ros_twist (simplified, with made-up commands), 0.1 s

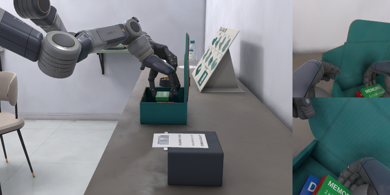R 561 131 74, 0 0 -100, 99 11 0, 39, tips 16 19 124, 21 72 126, 4 72 125, -12 72 122, -28 90 109. L 524 267 145, 6 -74 -67, -99 2 -10, 96, tips 16 12 123, 21 -106 124, 4 -107 125, -13 -107 122, -28 -104 102. Base. Camera 691 -909 342, -17 95 -26, 98 18 -1

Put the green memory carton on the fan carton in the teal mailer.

right_twist: {linear: {x: 0.003, y: 0.001, z: -0.071}, angular: {x: 0.00, y: 0.00, z: 0.00}}
right_gripper: {position: 0.024}
right_thumb: {thumb_x: 0.000, thumb_y: 0.000, thumb_z: 0.000}
right_index: {index_x: 0.000, index_y: 0.000, index_z: 0.000}
right_middle: {middle_x: 0.000, middle_y: 0.000, middle_z: 0.000}
right_ring: {ring_x: 0.000, ring_y: 0.000, ring_z: 0.000}
right_little: {little_x: 0.000, little_y: 0.000, little_z: 0.000}
left_twist: {linear: {x: 0.000, y: 0.000, z: 0.000}, angular: {x: 0.00, y: 0.00, z: 0.00}}
left_gripper: {position: 0.096}
left_thumb: {thumb_x: 0.000, thumb_y: 0.000, thumb_z: 0.000}
left_index: {index_x: 0.000, index_y: 0.000, index_z: 0.000}
left_middle: {middle_x: 0.000, middle_y: 0.000, middle_z: 0.000}
left_ring: {ring_x: 0.000, ring_y: 0.000, ring_z: 0.000}
left_little: {little_x: 0.000, little_y: 0.000, little_z: 0.000}
cmd_vel: {linear: {x: 0.000, y: 0.000}, angular: {z: 0.00}}
